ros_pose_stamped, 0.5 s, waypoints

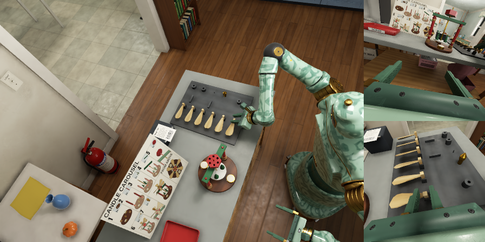R 554 -215 67, 65 -37 -66, -44 -90 7, 25. L 432 289 17, 87 -47 -17, -47 -88 3, 110. Base. Camera 598 398 1263, 18 -46 -87, -98 1 -20
right_pose: {position: {x: 0.5540, y: -0.2146, z: 0.0674}, orientation: {x: 0.891, y: -0.190, z: 0.394, w: 0.124}}
right_gripper: {position: 0.0250}
left_pose: {position: {x: 0.4321, y: 0.2886, z: 0.0169}, orientation: {x: 0.743, y: -0.176, z: 0.622, w: 0.171}}
left_gripper: {position: 0.1100}
base: {forward: 0.0000, left: 0.0000, turn_left: 0.000}

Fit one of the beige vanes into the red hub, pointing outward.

right_pose: {position: {x: 0.5540, y: -0.2146, z: 0.0754}, orientation: {x: 0.891, y: -0.191, z: 0.390, w: 0.130}}
right_gripper: {position: 0.0000}
left_pose: {position: {x: 0.4328, y: 0.2883, z: 0.0174}, orientation: {x: 0.743, y: -0.176, z: 0.622, w: 0.171}}
base: {forward: -0.0003, left: -0.0003, turn_left: 0.000}
